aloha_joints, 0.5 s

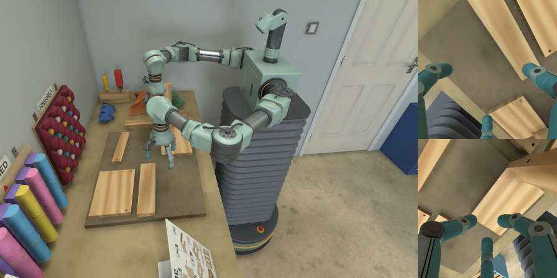R joints 91 17 -80 84 -133 125 17, 534 -50 253, -1 0 -100, -99 -13 1, 35, tips 0 -25 147, 22 13 146, -22 12 146. L joints 90 46 -87 98 -127 114 8, 514 257 208, -1 -1 -100, 99 -12 -1, 108, tips 0 62 146, 54 -31 146, -53 -31 147. Torso joints 427. Base. Camera 490 1002 900, -16 -76 -63, -99 16 6
[1.565, 0.801, -1.514, 1.711, -2.215, 1.984, 0.138, 0.76, 0.000, 0.062, 0.146, 0.054, -0.031, 0.146, -0.053, -0.031, 0.147, 1.591, 0.291, -1.403, 1.470, -2.325, 2.176, 0.289, 0.24, 0.000, -0.025, 0.147, 0.022, 0.013, 0.146, -0.022, 0.012, 0.146, 0.427, 0.000, 0.000, 0.000]

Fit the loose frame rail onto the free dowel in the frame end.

[1.407, 0.665, -1.518, 1.355, -2.250, 1.799, 0.117, 0.76, 0.000, 0.063, 0.147, 0.054, -0.032, 0.147, -0.053, -0.031, 0.147, 1.591, 0.292, -1.402, 1.474, -2.325, 2.177, 0.291, 0.24, 0.000, -0.026, 0.146, 0.021, 0.013, 0.146, -0.022, 0.013, 0.146, 0.427, 0.000, 0.000, 0.000]
